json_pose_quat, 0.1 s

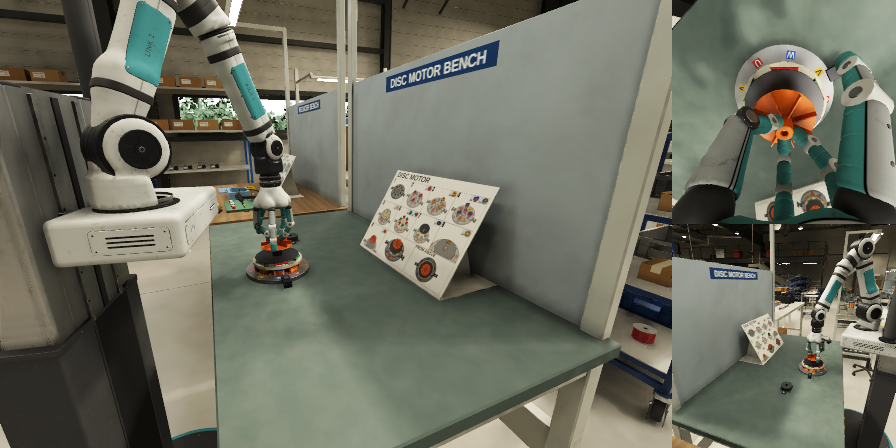R 311 220 106, 2 -1 -100, 96 27 2, 15, tips 0 -14 145, 89 -29 145, 9 13 145, -9 13 145, -89 -29 145. Base. Camera 334 -635 389, 17 94 -28, 98 -18 -1
{"arm": {"position": [0.311, 0.220, 0.106], "rotation": [0.011, 0.606, 0.796, 0.002], "gripper": 0.015, "thumb": [0.000, -0.014, 0.145], "index": [0.089, -0.029, 0.145], "middle": [0.009, 0.013, 0.145], "ring": [-0.009, 0.013, 0.145], "little": [-0.089, -0.029, 0.145]}, "base": [0.000, 0.000, 0.000]}

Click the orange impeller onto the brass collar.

{"arm": {"position": [0.310, 0.220, 0.101], "gripper": 0.000, "thumb": [0.000, 0.013, 0.124], "middle": [-0.007, -0.009, 0.127], "ring": [0.008, -0.009, 0.125], "little": [-0.090, -0.029, 0.145]}}
